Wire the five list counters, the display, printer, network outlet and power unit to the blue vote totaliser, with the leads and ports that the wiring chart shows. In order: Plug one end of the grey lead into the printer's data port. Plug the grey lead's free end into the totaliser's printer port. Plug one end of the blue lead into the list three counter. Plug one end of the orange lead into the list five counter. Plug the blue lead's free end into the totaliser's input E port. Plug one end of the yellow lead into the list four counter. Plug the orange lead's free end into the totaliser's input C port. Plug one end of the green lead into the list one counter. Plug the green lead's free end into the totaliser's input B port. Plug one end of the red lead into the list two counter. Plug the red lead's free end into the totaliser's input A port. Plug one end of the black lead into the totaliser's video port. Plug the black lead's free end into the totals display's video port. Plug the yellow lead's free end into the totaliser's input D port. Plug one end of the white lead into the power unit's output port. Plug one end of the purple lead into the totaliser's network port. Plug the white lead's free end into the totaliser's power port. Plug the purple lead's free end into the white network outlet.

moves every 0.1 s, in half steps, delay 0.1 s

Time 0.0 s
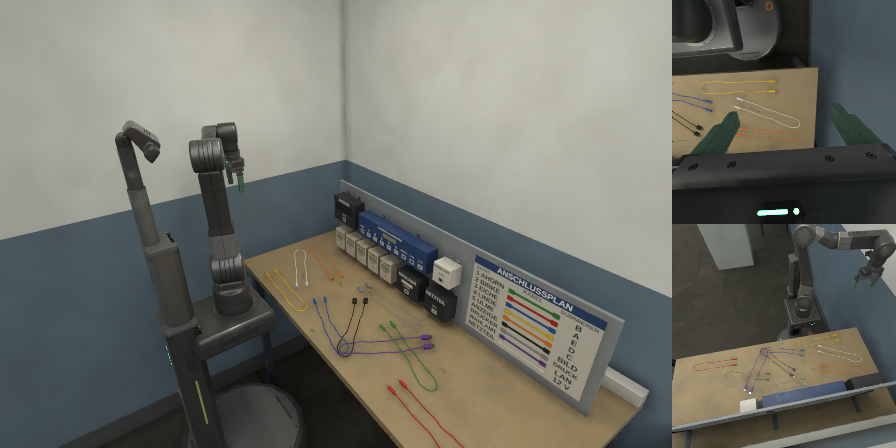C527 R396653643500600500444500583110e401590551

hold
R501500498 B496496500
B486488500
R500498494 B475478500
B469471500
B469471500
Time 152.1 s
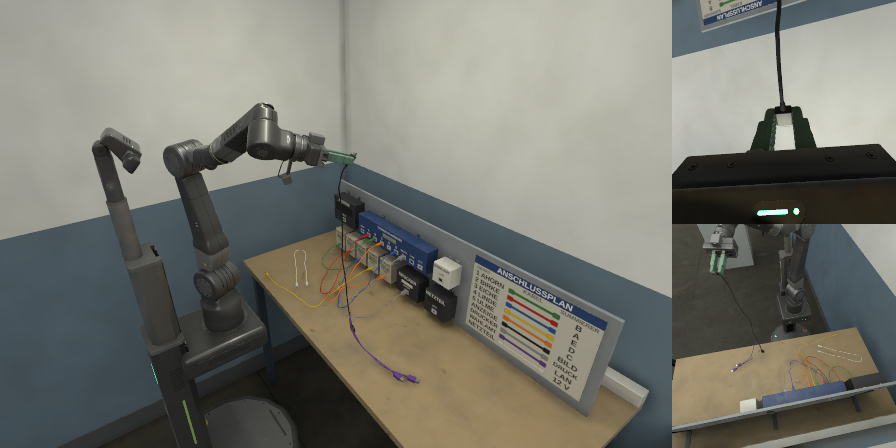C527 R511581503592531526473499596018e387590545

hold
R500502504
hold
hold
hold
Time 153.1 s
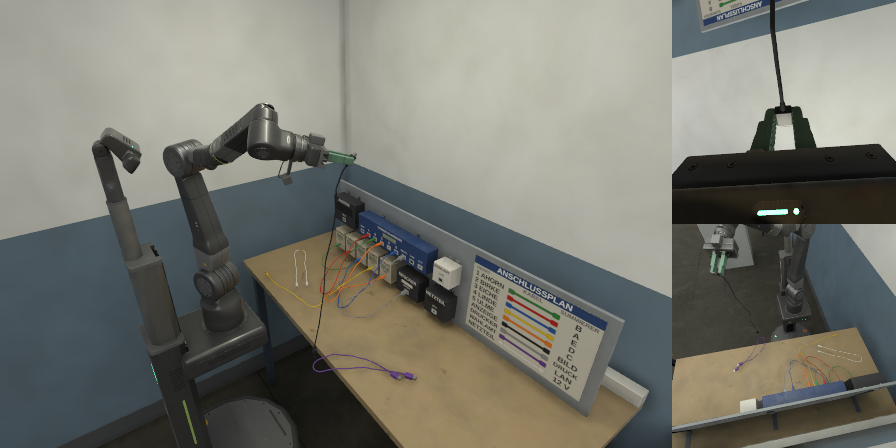C527 R511582503591531526473499596018e387590545

hold
hold
hold
hold
hold
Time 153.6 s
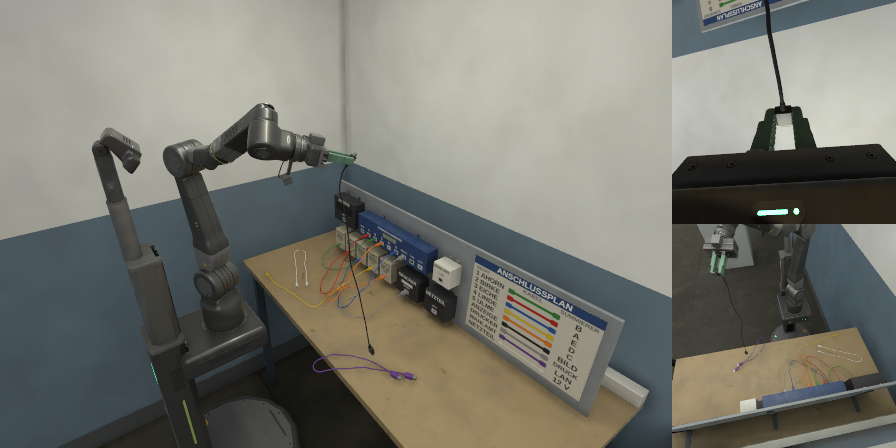C527 R511582503591531526473499596018e387590545

hold
hold
hold
hold
hold
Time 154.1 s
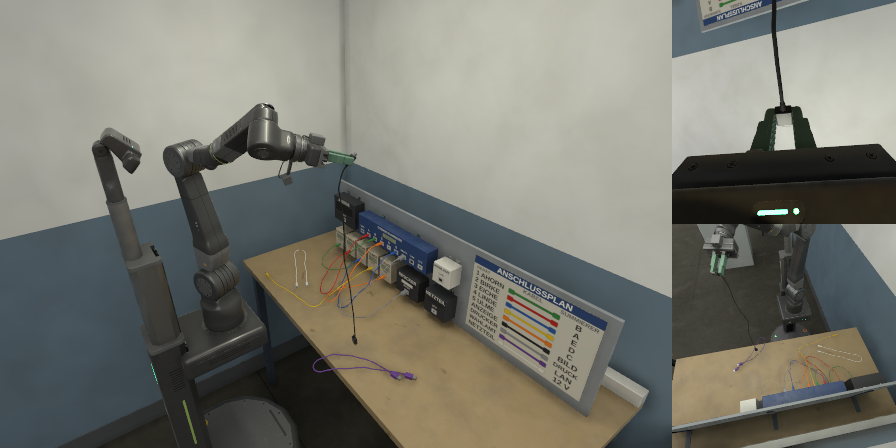C527 R511582503591531526473499596018e387590545

hold
hold
hold
hold
hold
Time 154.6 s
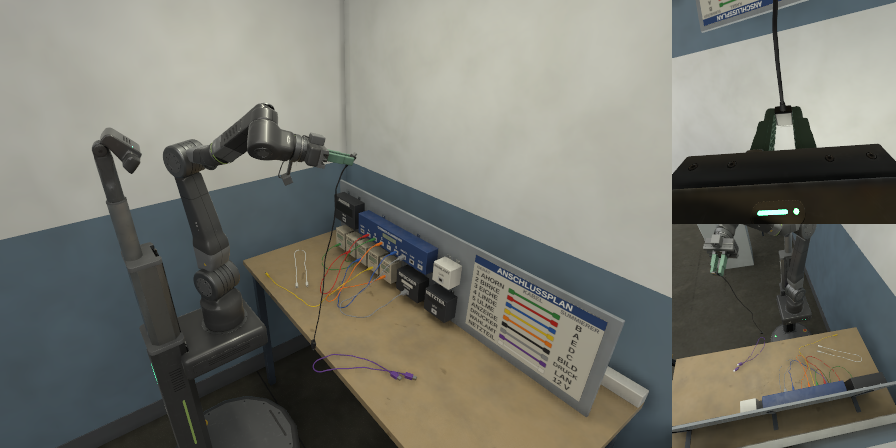C527 R511582503591531526473499596018e387590545

hold
hold
hold
hold
hold
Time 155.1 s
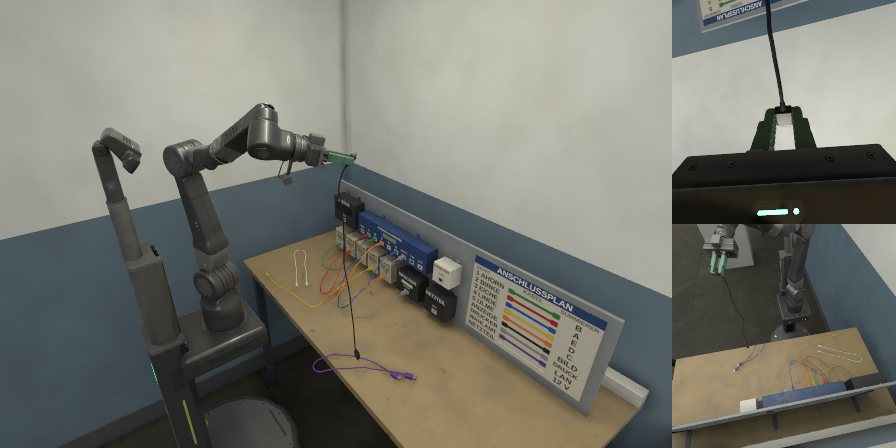C527 R511582503591531526473499596018e387590545

hold
hold
hold
hold
hold
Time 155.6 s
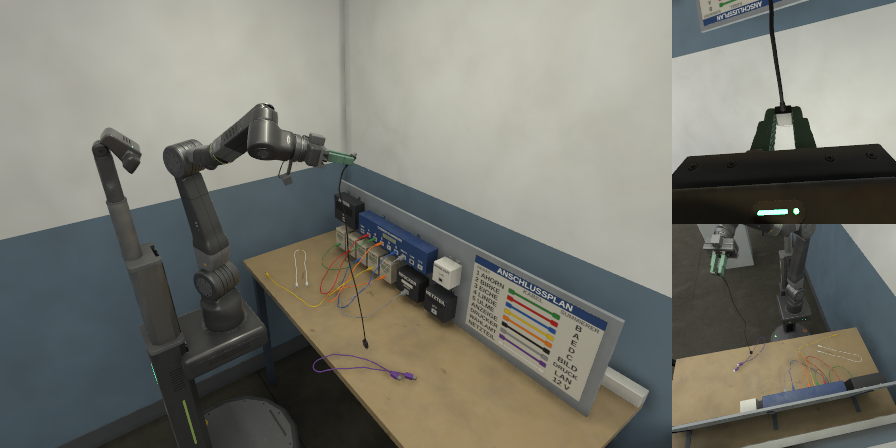C527 R511582503591531526473499596018e387590545

hold
hold
hold
hold
hold
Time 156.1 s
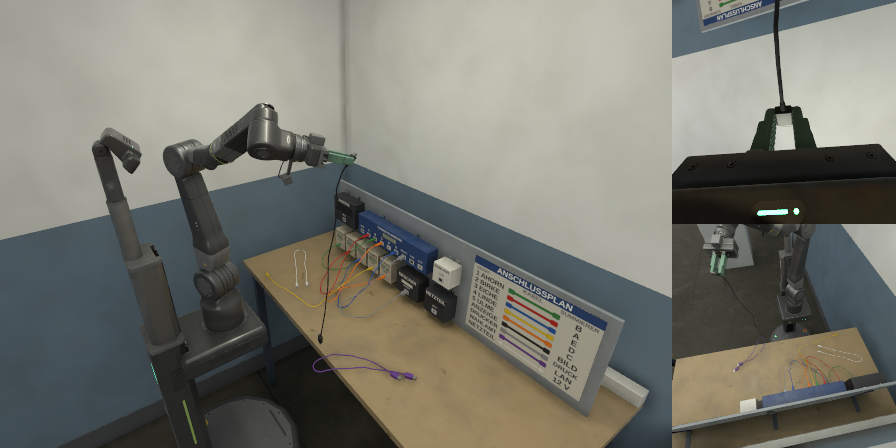C527 R511582503591531526473499596018e387590545

hold
hold
R492500520499498502500
R483502543499494504500
R472502571497488507500
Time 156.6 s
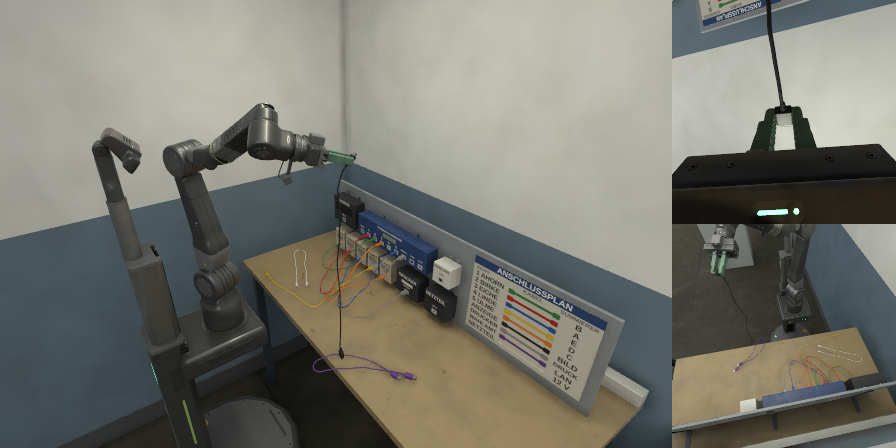C527 R510582505591532526473499596018e386590545

R463502593495482513500
R458504606492480516500
R457506610491480518500
R458508612490480520500
R462512612489480522500
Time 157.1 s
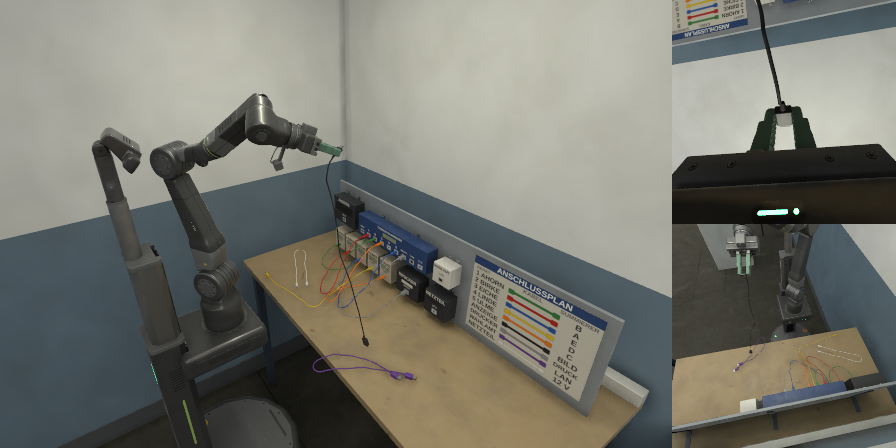C527 R501583530582544537458500591018e375591546

R476526611489482523500
R492542607487484521500
R515558598488488519500
R532570588489494517500
R543580575489496517500
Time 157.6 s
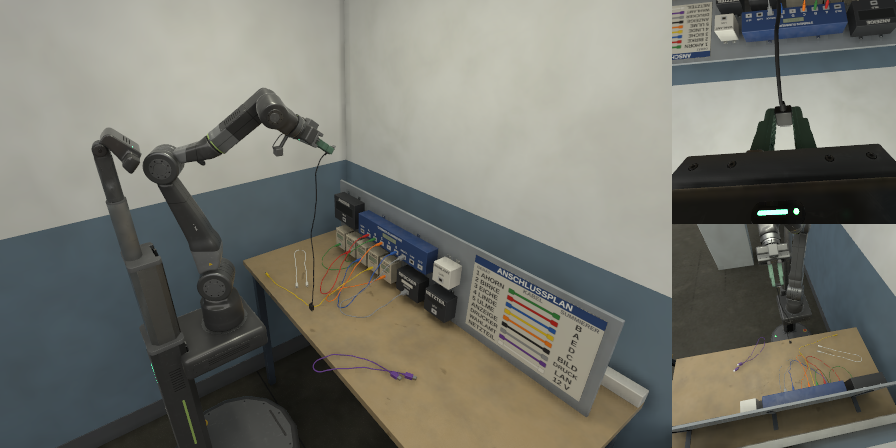C527 R497592559565563542445500584018e374591537

R548582568490498515500
R552582565489500517500
R551582567489500517500
R546584568489500517500
R543586566488500515500
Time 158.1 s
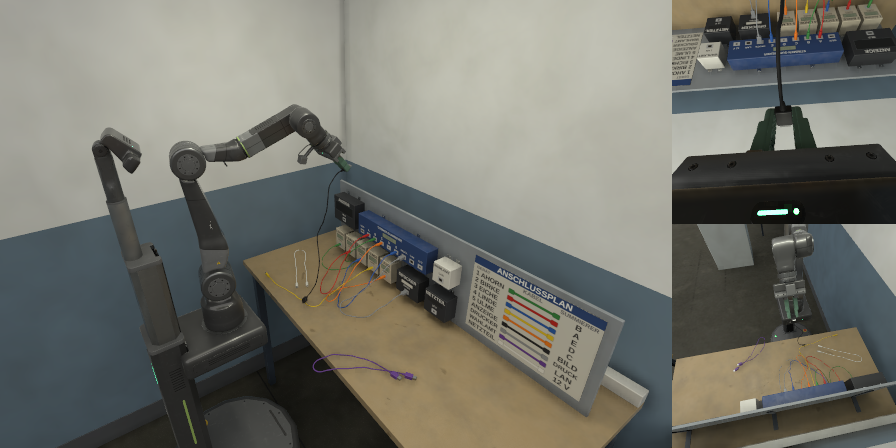C527 R511615579552578535444500583018e392589539

R534588565488500515500
R526590566489500517500
R515592566489500517500
R506594567490500515500
R496596565490502513500
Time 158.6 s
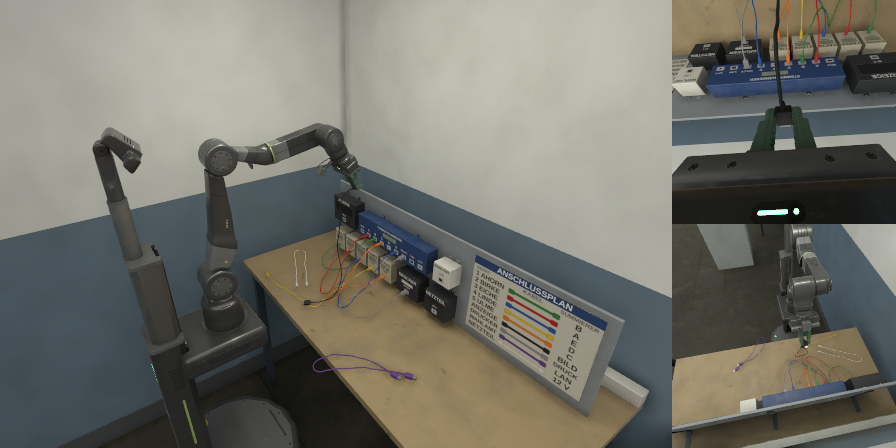C527 R521641597539589526444500583018e411591550

R488596562490502513500
R484594562492500514500
R482596562492500514500
R482596562494502510500
R482596562
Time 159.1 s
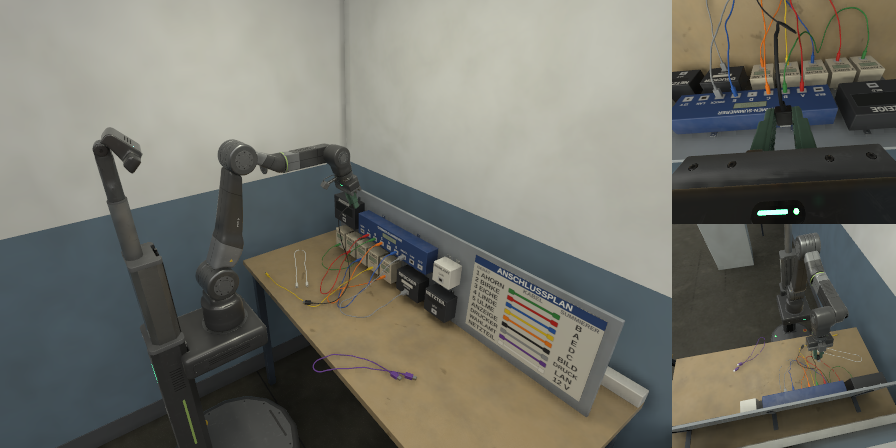C527 R518668616526595517445500584018e422596563

R480594561
R481594559503500497500
R488592558504502495500
R498588553504502495500
R513580544505500493500
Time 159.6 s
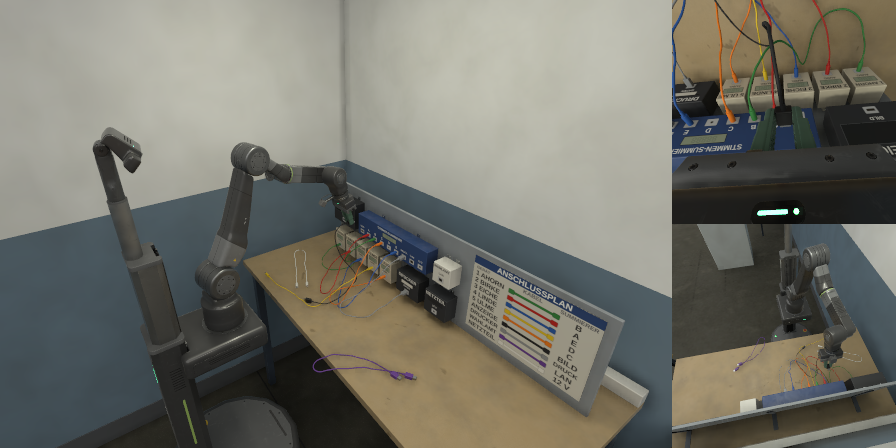C527 R515695633526595516447500585018e429602576

R523568535506500491500
R524550522505500493500
R520534514504500495500
R511516504
hold
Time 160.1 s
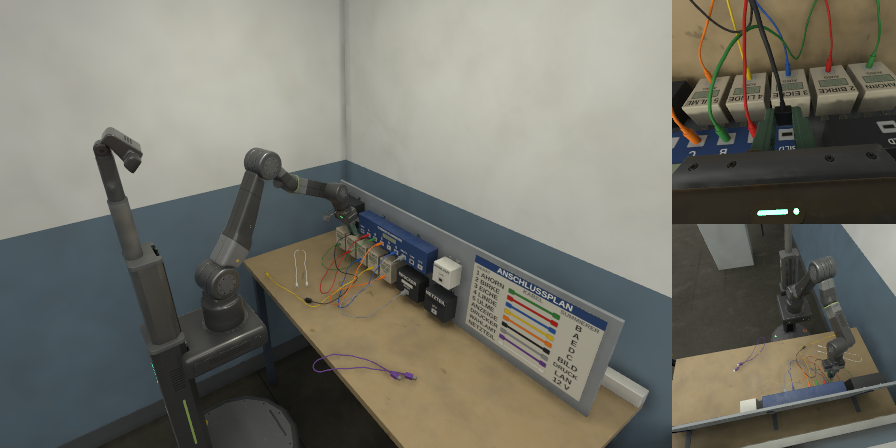C527 R520712642531593519447500585018e437609586

R499498497
hold
hold
hold
R497496497
R498496495
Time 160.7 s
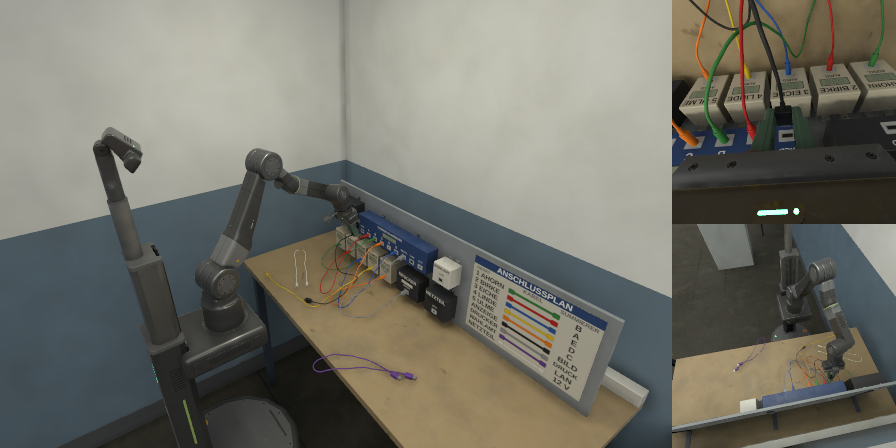C527 R521713642532593520447500585018e437610586

hold
hold
hold
R507498505
R513498510500498500500
R516498513
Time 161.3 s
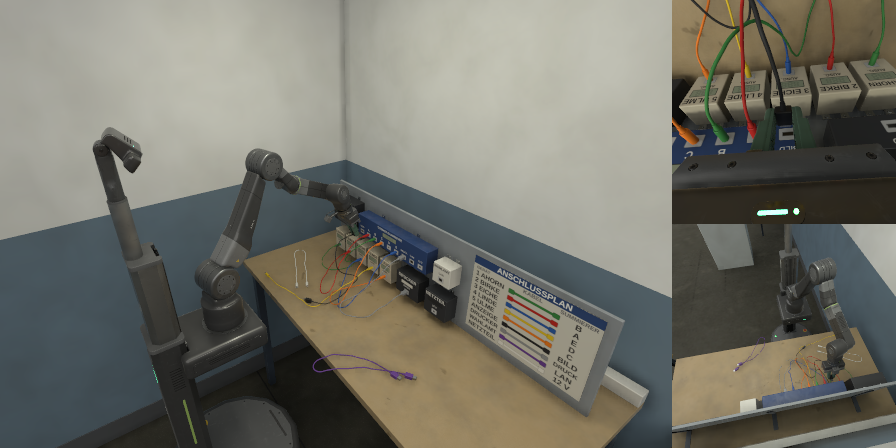C527 R522713643531593520447500585018e438610586

R516496513
R517496511
R515498510
R515500510
R519500512
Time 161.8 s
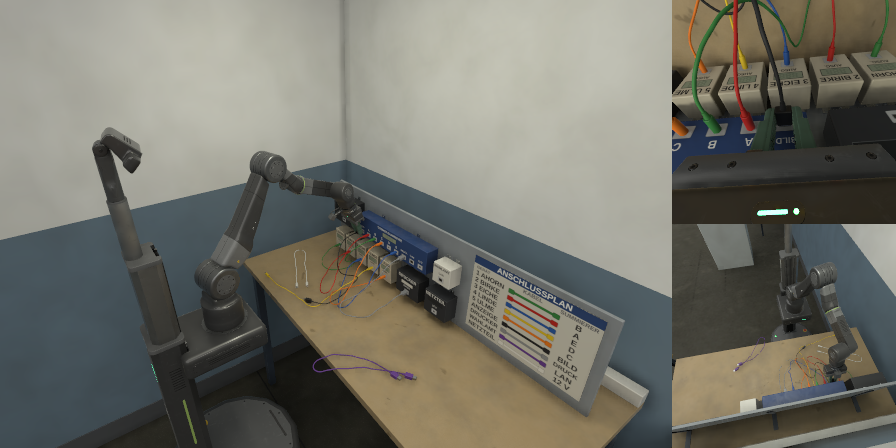C527 R526712646530593519446500584018e441614589

R518500509
hold
hold
R504500501
R497500497
R495500496
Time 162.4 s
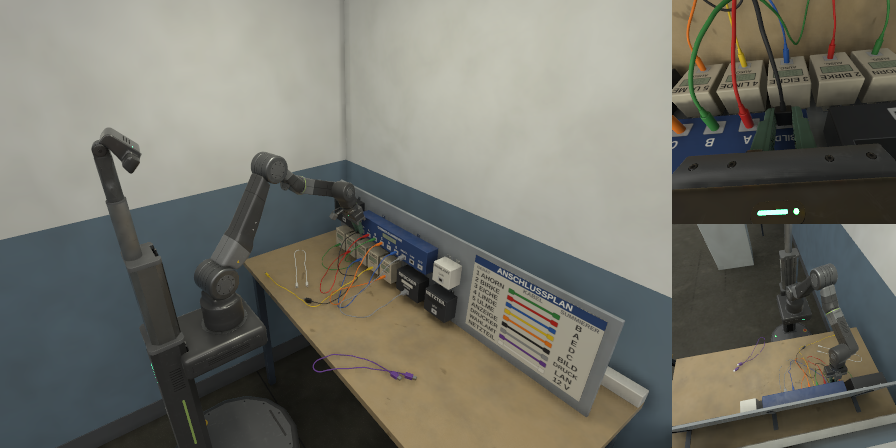C527 R527712646531593520446500584018e442614589

hold
hold
R498498495500500500513
hold
hold
hold
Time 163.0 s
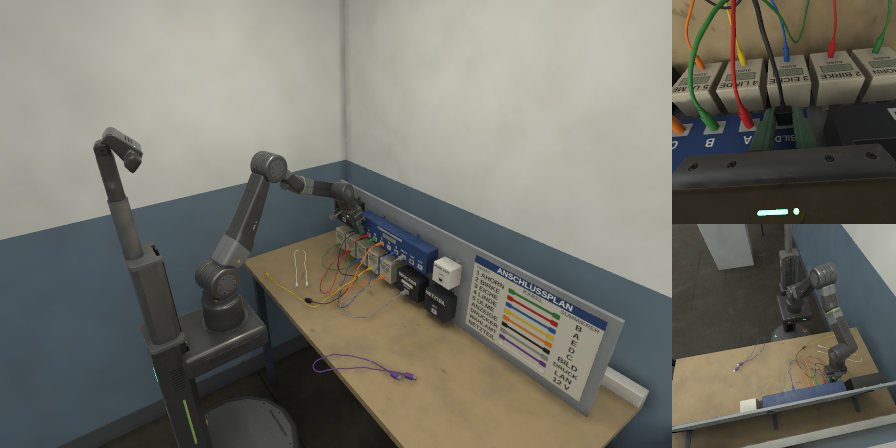C527 R527713646532593520446500584030e441613589

R498498499
hold
R495490496
R487472490
R470458477500492500500
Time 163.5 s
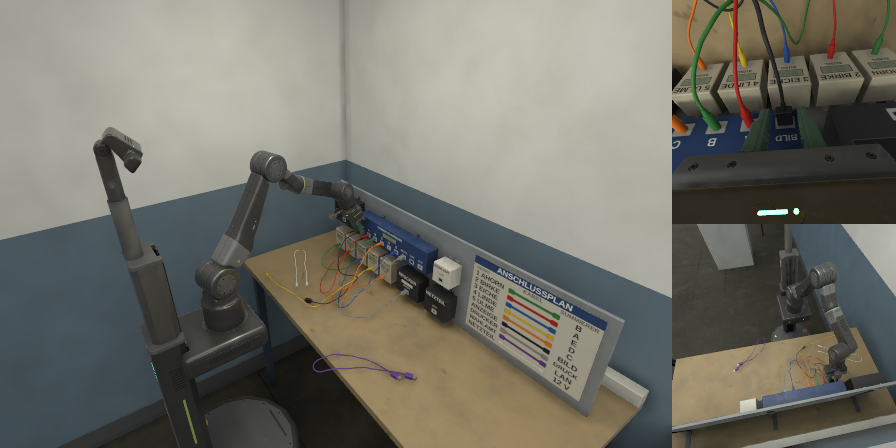C527 R525710645532593520446500584031e439611587

R450454459500480500500
R440470444500462500500
R437502436500442500500
R440526435500432500500
R440532435499428502500
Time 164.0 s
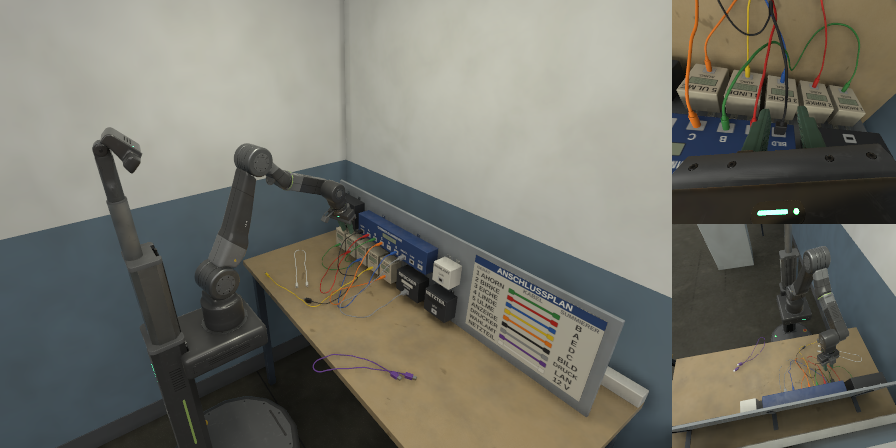C527 R511706633523593530420500560031e431602576

R440534435499426502500
R440538435500428500500
R438544435500428500500
R438552433499426502500
R440560433499426502500
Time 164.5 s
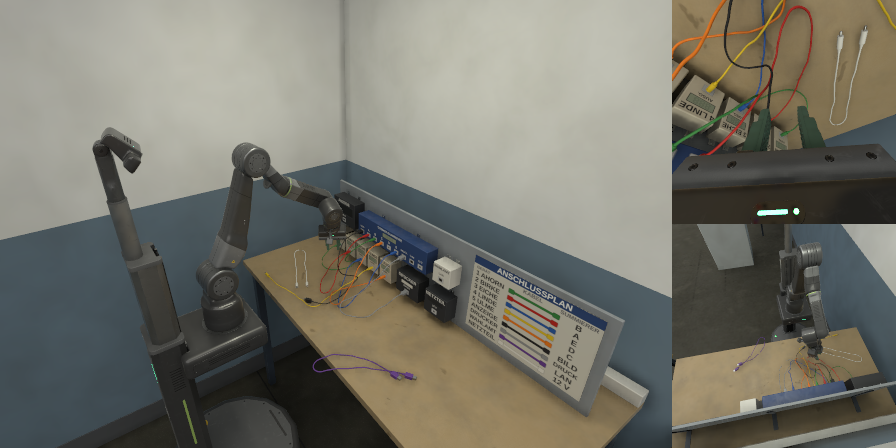C527 R494717615498593538400500495031e431600567

R440566435500428500500
R438572435500428500500
R438576433500428500500
R441574436500430500500
R446570440498434499500
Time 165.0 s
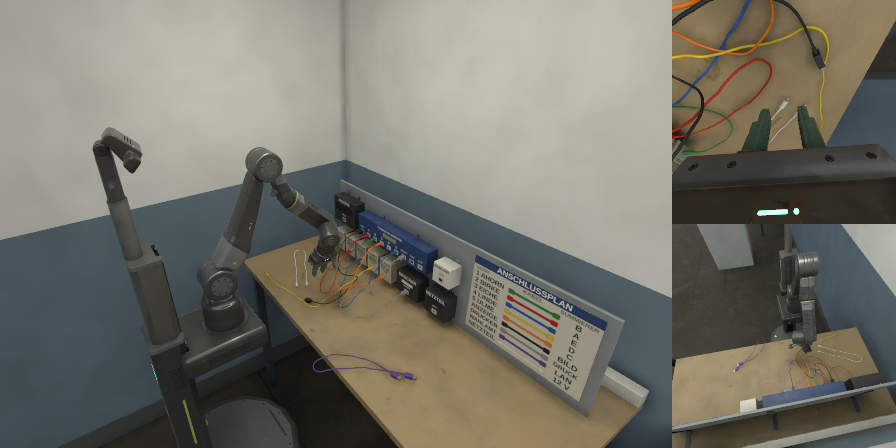C527 R477737598474592528426500432031e441604568

R455558450498446499500
R466540465500462500500
R479522481500478500500
hold
R497500497
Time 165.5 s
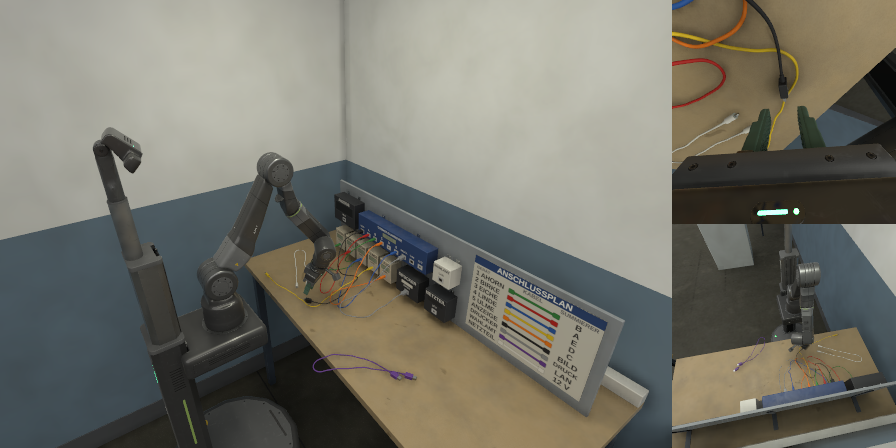C527 R468749588466592516457500410031e449610572

R499498497501500498500
hold
hold
R499504502502500505493
R499512502505498510500
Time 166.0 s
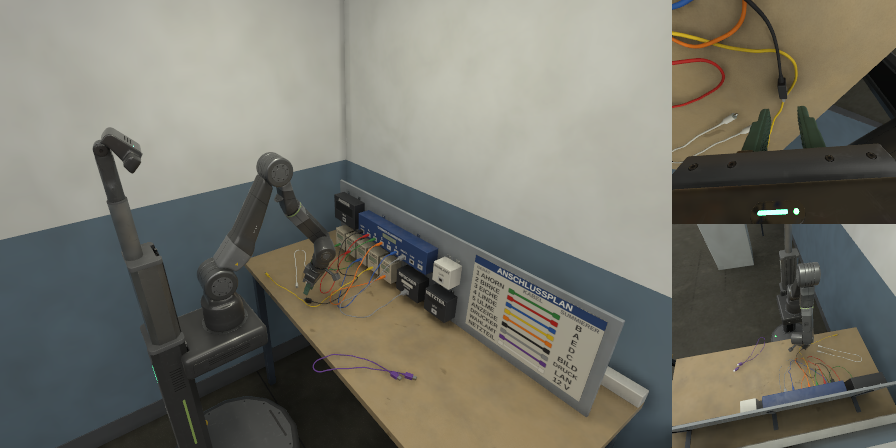C527 R468749588466592517457500410031e449610572

R498518499505498515500
R498522499508498518500
R498526499510498519500
R498526499509498516500
R496526499505498510500
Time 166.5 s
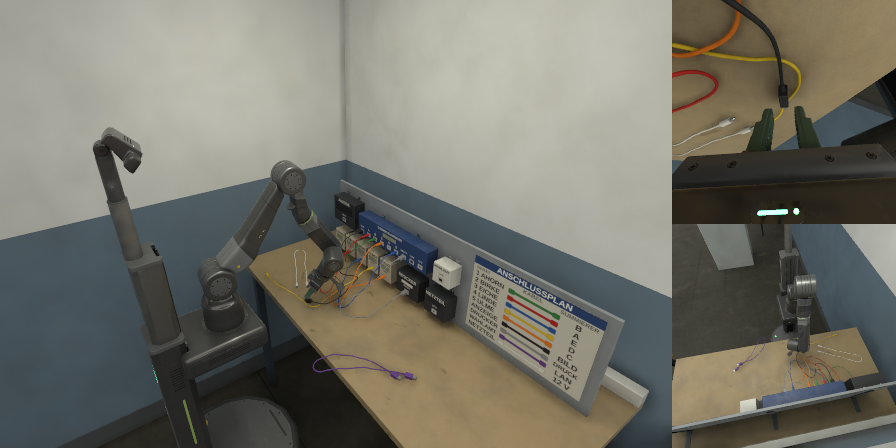C527 R468755588451585522459500409024e459618573

R496528499
R498526499
R500522500
R498512499
R498504499
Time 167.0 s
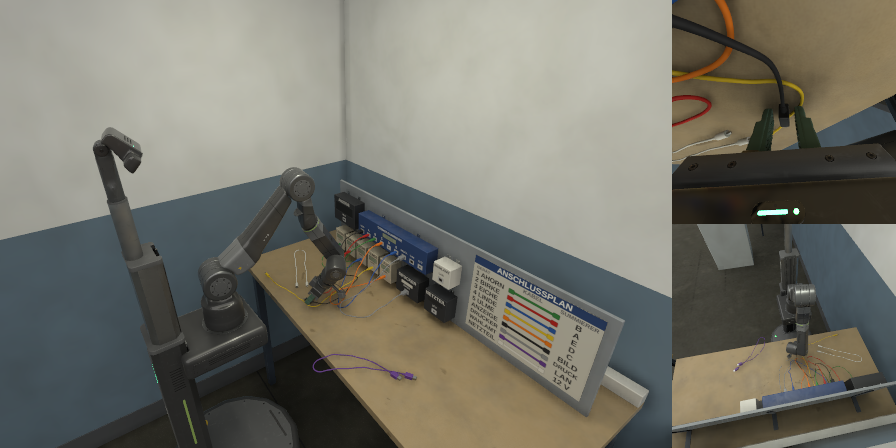C527 R468762588449583523459500409025e466625575

hold
hold
R498502499500500500475
hold
hold
hold
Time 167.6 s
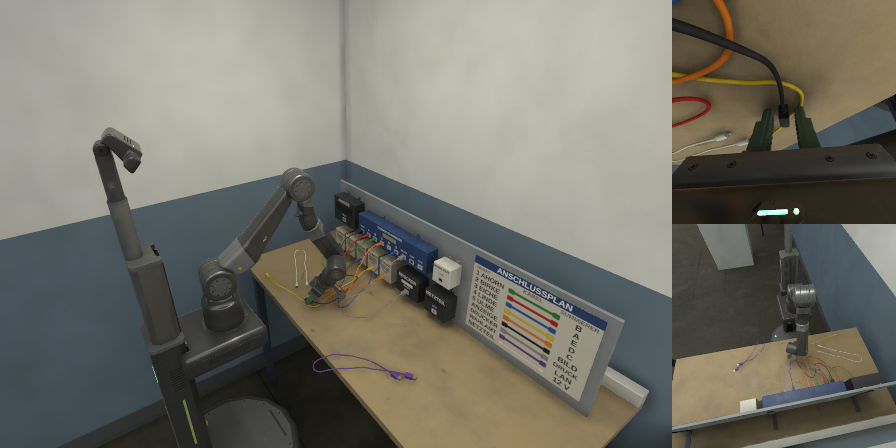C527 R468762588448582523459499409024e467626575

hold
hold
hold
hold
R499484502
R499462502
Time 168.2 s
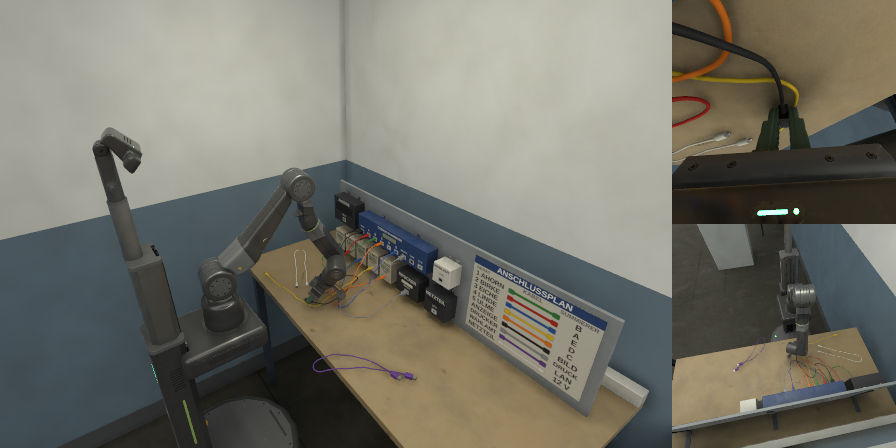C527 R468762588448582522459499409010e467626575

R500432500501502498500
R506408502501506498500
R517396507498512499500
R531394510498520499500
R545398516499532497500
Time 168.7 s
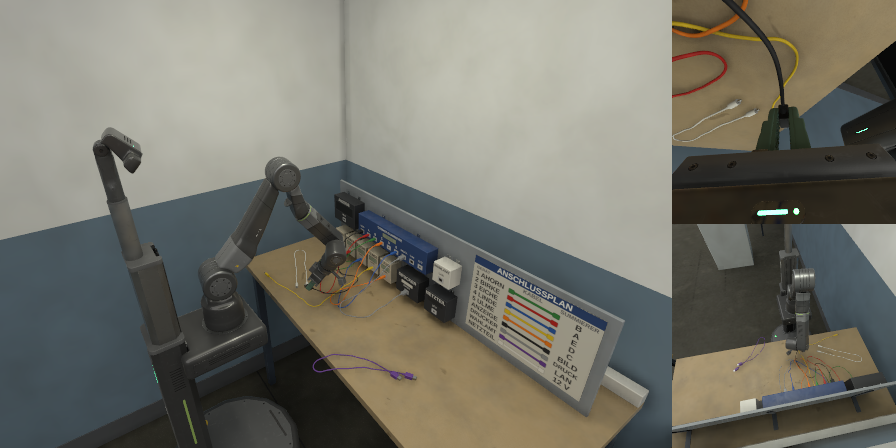C527 R470742589451583525455500411010e453612568

R555404519497540497500
R563408520497542497500
R565410521497544497500
R565410521497544497500
R565408521495544496500
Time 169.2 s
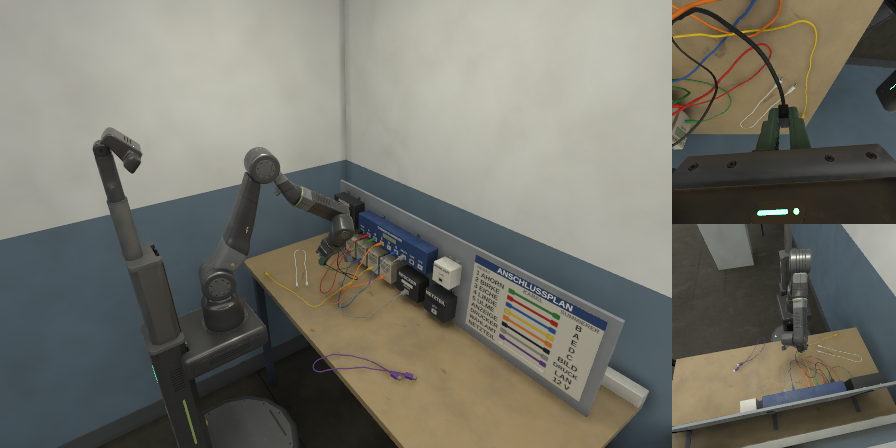C527 R486716594465586538426499433010e439601559

R565408521495544496500
R564410523495546496500
R564412529497550492500
R558418538499552487500
R543436554501554475500
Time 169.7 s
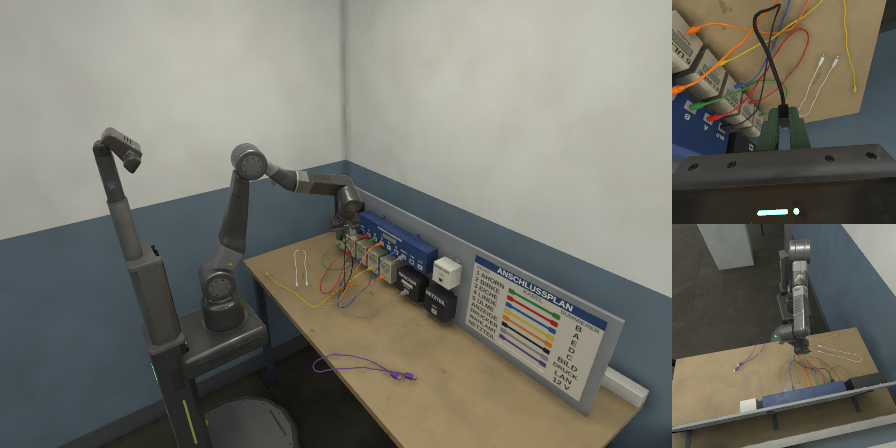C527 R507688601491589545403502477010e428596555

R527456567502556462500
R508482568502548458500
R494502564499540454500
R489510556497530458500
R484510545498520467500
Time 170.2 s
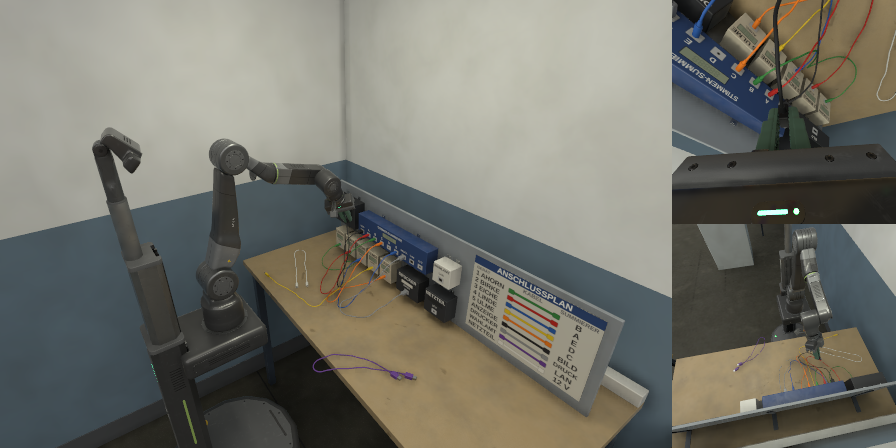C527 R512681616537584539407533518010e415593556

R486514535496514473500
R485516533494514476500
R484514535496514477500
R483514538495514474500
R481518542491516473500
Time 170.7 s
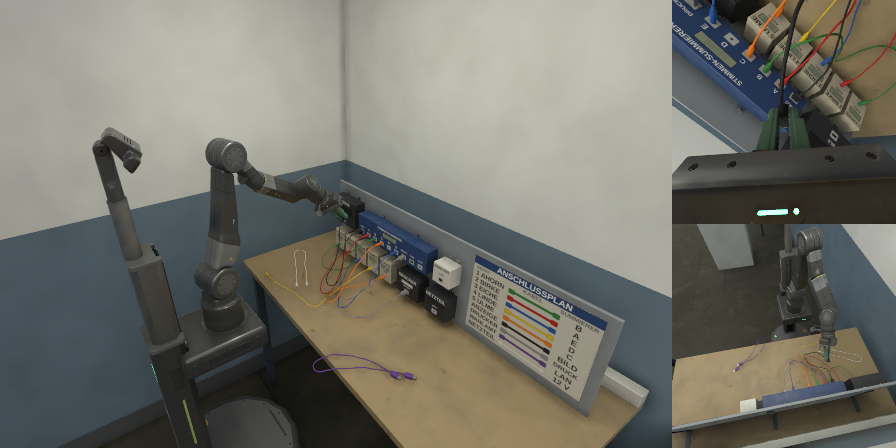C527 R509685628564572526423557530010e413593562

R482518545490516470500
R484518547489518468500
R478522560483524461500
R473528575473528453500
R469530584466530450500
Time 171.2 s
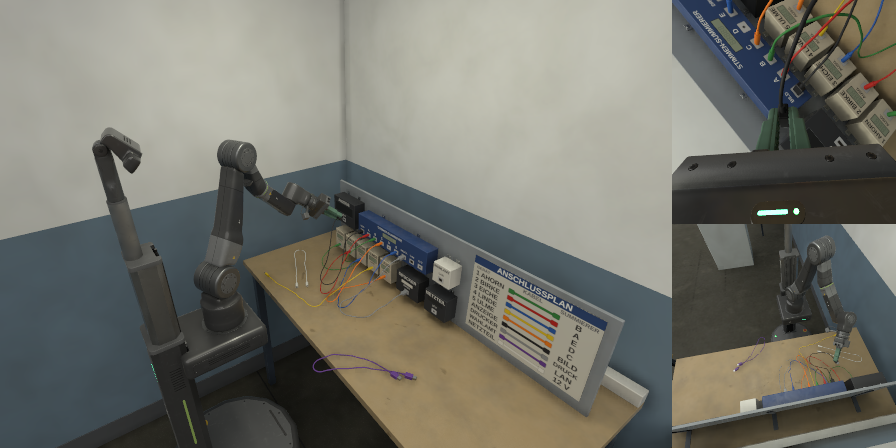C527 R504690641585552505450580532010e418600581

R469532584463532451500
R473536580461532457500
R479542575463530464500
R498552559473520476500
R518558542484512487500
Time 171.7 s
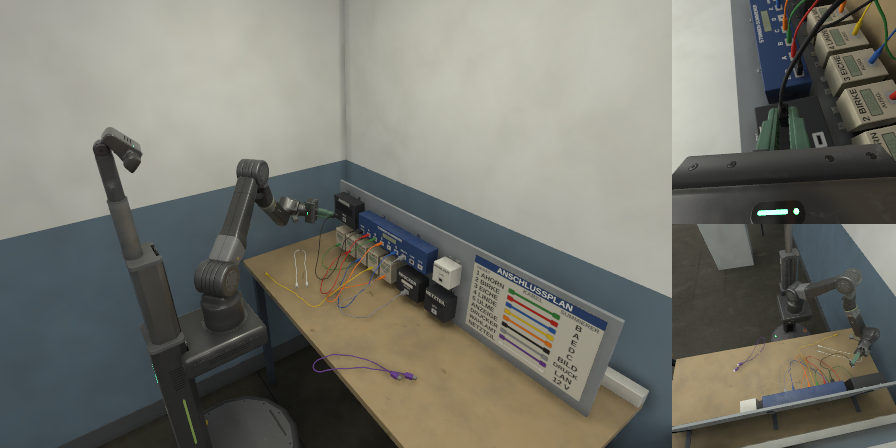C527 R497700665594508468494600508010e420632622

R525548523491506494500
R523534513
R511516504
R504504500
hold
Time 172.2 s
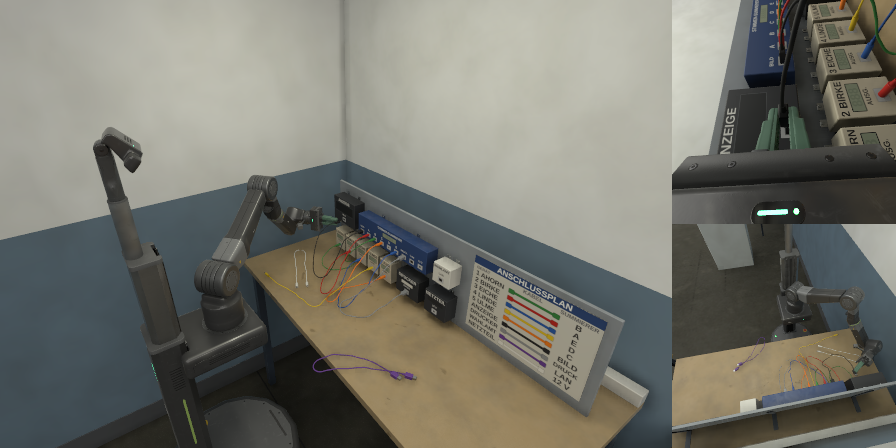C527 R501712673593500462500600500010e425650632

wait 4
R500498496
hold
hold
R507496503
R516496508502500501500
R520498510
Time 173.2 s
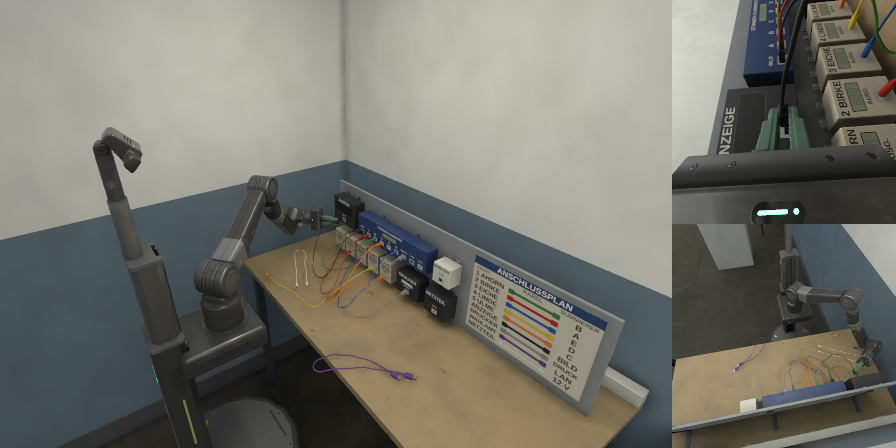C527 R502712673593500462500600500010e426650632

R520498510
R518496509
R516496508
R523496513
R528496517
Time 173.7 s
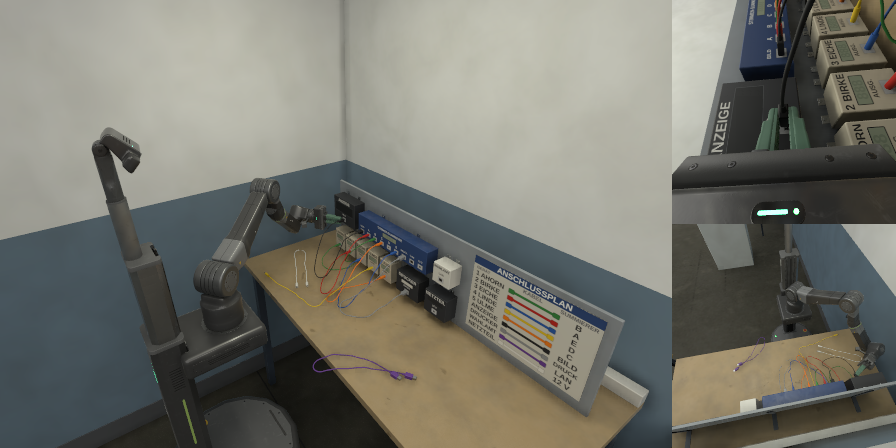C527 R506712675592501460499600500010e428654633

hold
R528498515
hold
hold
R517496505
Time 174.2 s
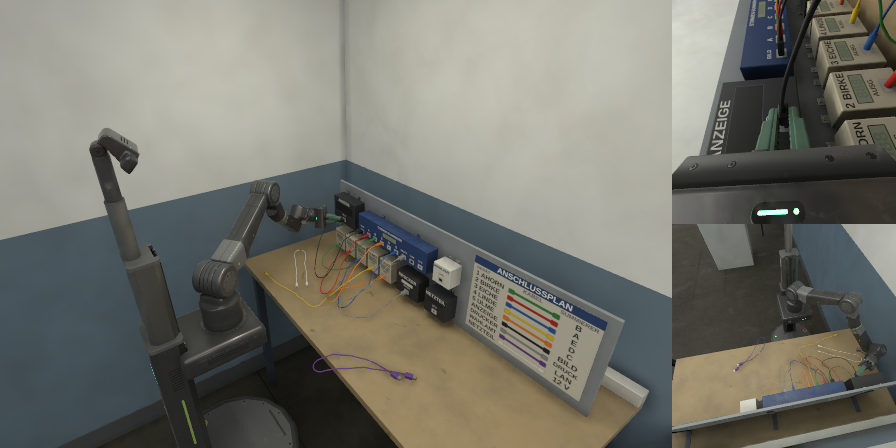C527 R506712676591501458499600500011e428656634

R508496497
R495498490
R488498482
R476496478
R473496481
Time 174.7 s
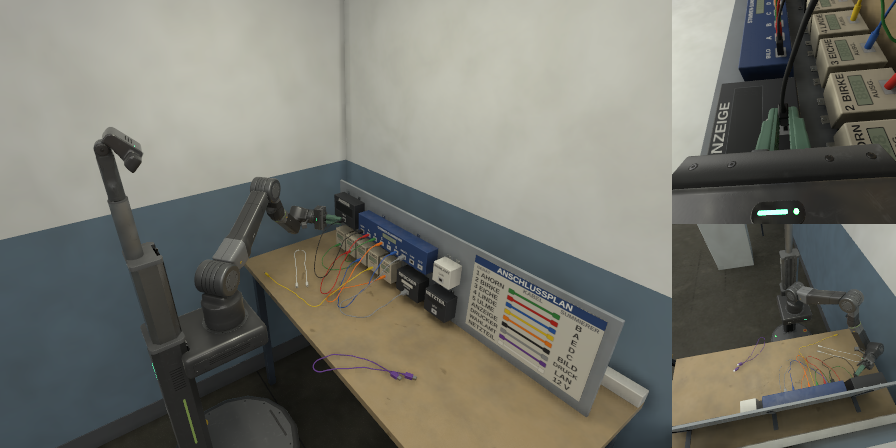C527 R505712674593500462500600500010e426650632

R484498487
hold
hold
hold
R507496505
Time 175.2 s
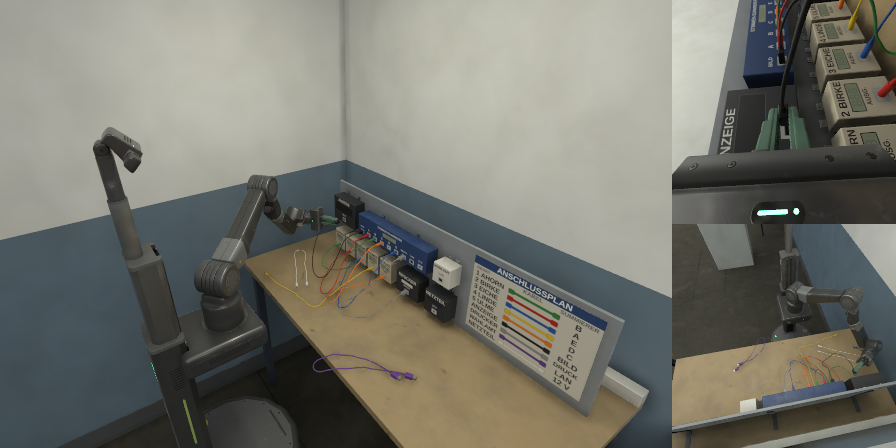C527 R502712672593500462500600500010e425649632

R515496510
R519498512501498498500
R519498512
R517496511
R516496508
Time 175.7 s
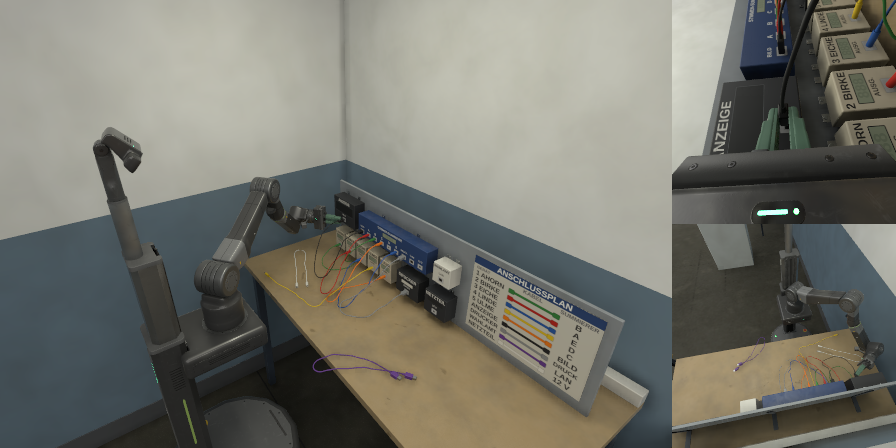C527 R506712676593500463500600501010e427652633

R519496512500498500500
R525496514
R526496517
hold
hold
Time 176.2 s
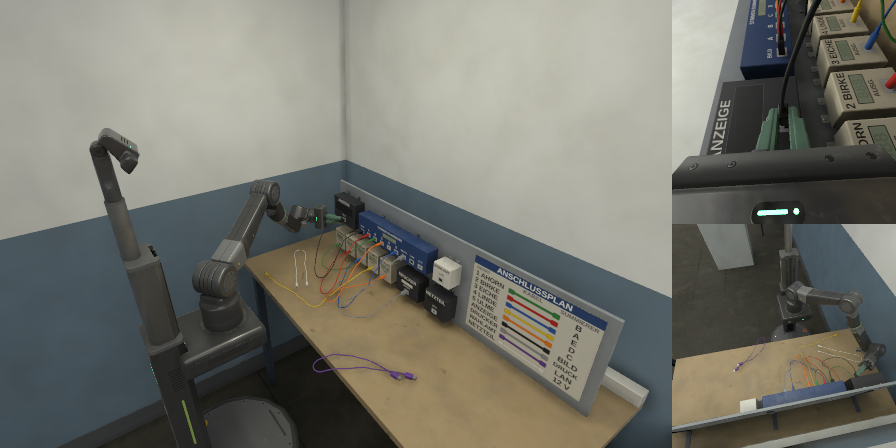C527 R506712676591500459500600500010e428656634

R516496508
R506496500
R497498497
R490500494500492500500
R490500494
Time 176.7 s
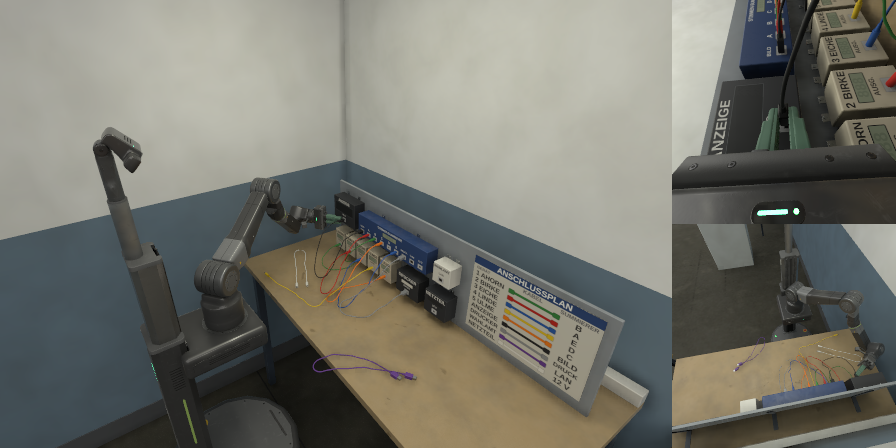C527 R506712676593500463500600500010e428653633

hold
hold
hold
hold
hold
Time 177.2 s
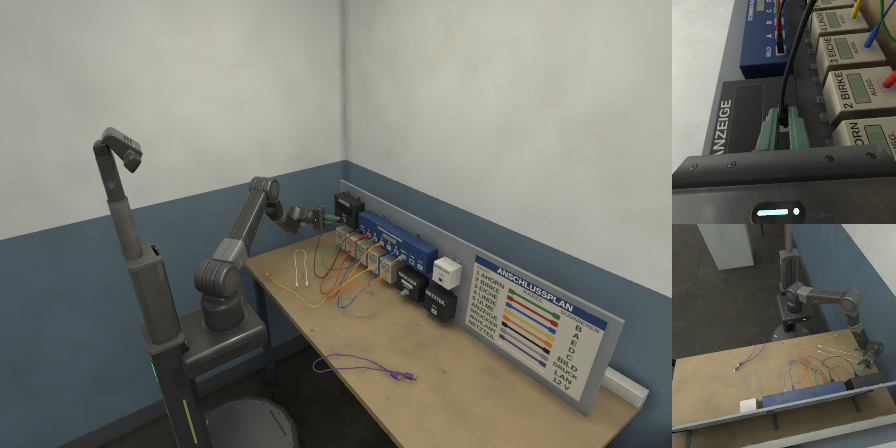C527 R504712676593500464500600500010e427652633

R508498501501502498500
R517498507
R522498509
R520496510
R517496507
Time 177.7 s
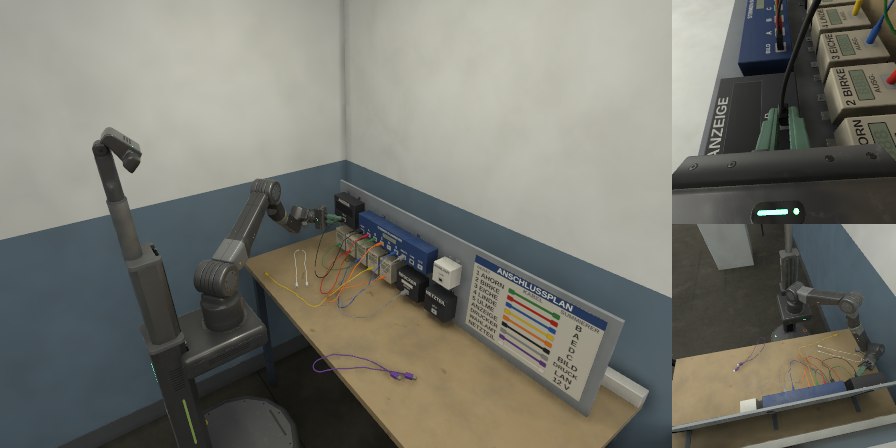C527 R507712677593500462500600500010e428654633

hold
hold
R508496501502496501500
R508498501502494501500
hold
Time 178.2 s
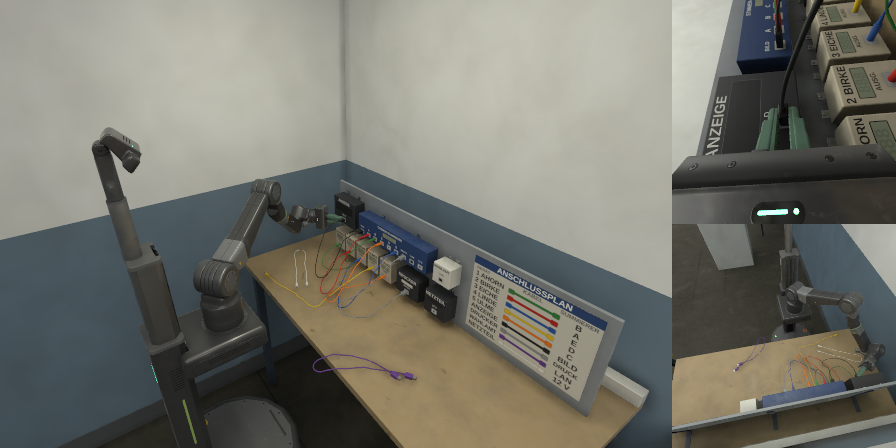C527 R507712677593500463500600500010e428655633

hold
R508498501500498500513
hold
hold
hold
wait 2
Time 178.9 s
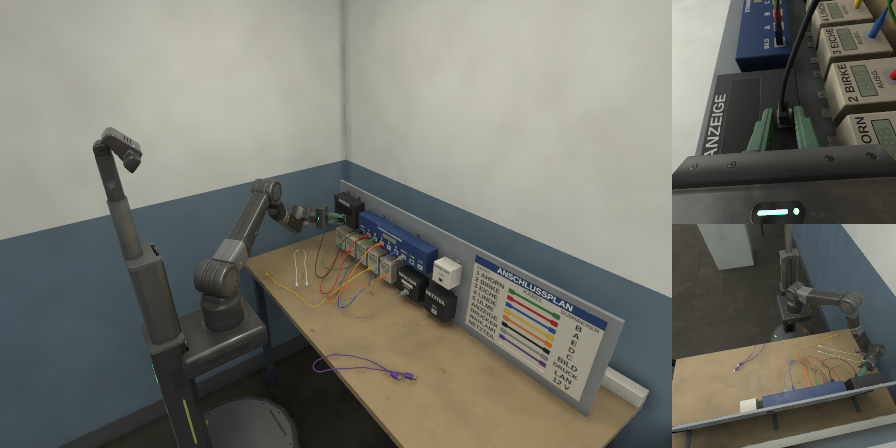C527 R508712678593500464500600500023e429654633

R501498498
R486498503500506500500
R467496506502516501500
R451484500510528508500
R439470485519538516500
R428458465532540532500
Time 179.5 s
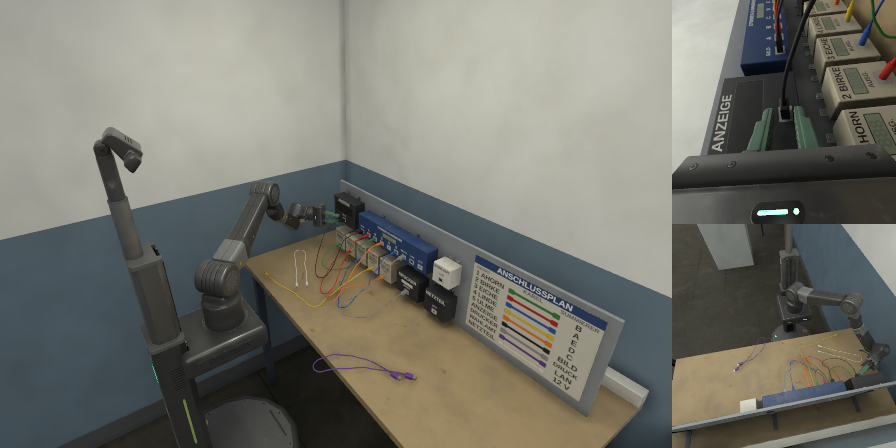C527 R502711679588504453498600504023e425657636

R420456451541532544500
R415482449541502544500
R412522450536474540500
R412546450530458540500
R414556455523452539500
